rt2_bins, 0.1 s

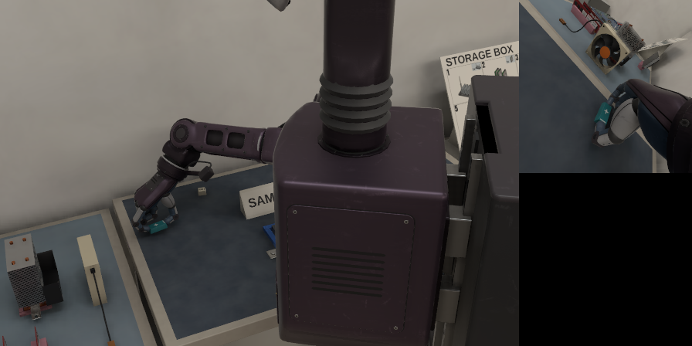R 467 -416 11, 2 3 -100, 71 70 3, 20, tips 13 16 91, 14 60 92, 5 36 57, -8 35 51, -18 34 46. Base. Camera 16 530 758, 20 -83 -52, -98 -21 -4

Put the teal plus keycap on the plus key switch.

0 115 127 128 128 128 111 201 128 128 128 128 128 128 128 128 128 128 128 128 128 128 128 128 128 128
